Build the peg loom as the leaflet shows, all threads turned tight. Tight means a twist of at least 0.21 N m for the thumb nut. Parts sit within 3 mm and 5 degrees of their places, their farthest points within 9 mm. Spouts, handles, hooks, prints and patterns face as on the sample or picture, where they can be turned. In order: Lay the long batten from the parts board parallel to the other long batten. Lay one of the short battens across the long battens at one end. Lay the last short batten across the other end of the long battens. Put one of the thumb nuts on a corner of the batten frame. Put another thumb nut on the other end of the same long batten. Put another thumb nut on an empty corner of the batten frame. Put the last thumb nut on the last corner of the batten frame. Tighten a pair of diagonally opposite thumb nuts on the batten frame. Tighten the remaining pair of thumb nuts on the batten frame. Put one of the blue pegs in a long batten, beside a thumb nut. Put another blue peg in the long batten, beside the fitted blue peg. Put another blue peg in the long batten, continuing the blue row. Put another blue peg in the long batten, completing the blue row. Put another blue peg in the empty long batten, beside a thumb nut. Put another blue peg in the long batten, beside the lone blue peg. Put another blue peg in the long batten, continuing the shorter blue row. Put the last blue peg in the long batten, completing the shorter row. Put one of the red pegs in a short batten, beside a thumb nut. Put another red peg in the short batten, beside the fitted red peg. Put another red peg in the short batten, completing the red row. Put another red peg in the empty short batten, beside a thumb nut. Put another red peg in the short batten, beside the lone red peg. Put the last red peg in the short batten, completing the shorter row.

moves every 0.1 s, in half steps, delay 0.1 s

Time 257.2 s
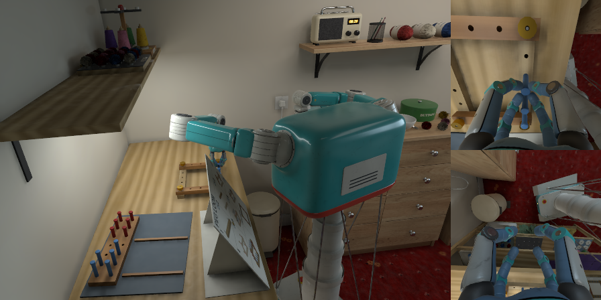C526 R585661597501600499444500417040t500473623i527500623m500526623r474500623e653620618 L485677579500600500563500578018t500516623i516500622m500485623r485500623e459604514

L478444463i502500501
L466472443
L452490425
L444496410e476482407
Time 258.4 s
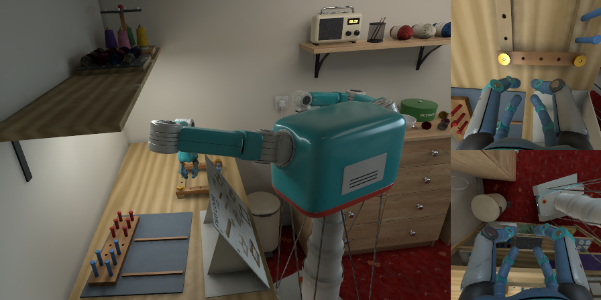C526 R585661597501600499444500417040t500473623i527500623m500526623r474500623e653620618 L454666532500600501563499578026t500520623i521500623m500480623r480500623e453591462

L441498407
L441498407
L440498405
L440498405
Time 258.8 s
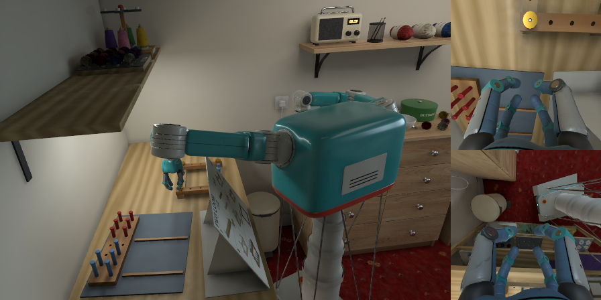C526 R585661597501600499444500417040t500473623i527500623m500526623r474500623e653620618 L442666511500600501563499578026t500520623i521500623m500480623r480500623e460587446

L441498407e529492458
L441498407e526496463
L441498407e522496470
L440498405
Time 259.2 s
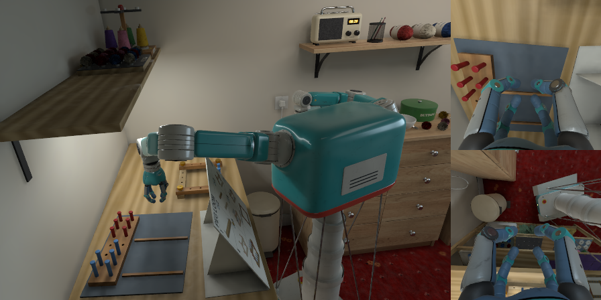C526 R585661597501600499444500417040t500473623i527500623m500526623r474500623e653620618 L429666491500600501563499578026t500520623i521500623m500480623r480500623e467584436

L440498405498498501500
L441498407
L441498407
L441498407
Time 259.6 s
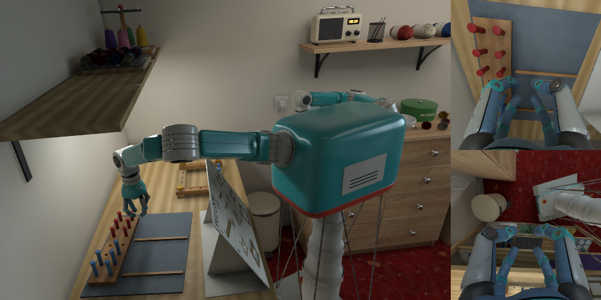C526 R585661597500600499444500417040t500473623i527500623m500526623r474500623e653620618 L416666471500600500562500578026t500520623i521500623m500480623r480500623e470583432

L445502416
L454510430
L469532453
L484554474
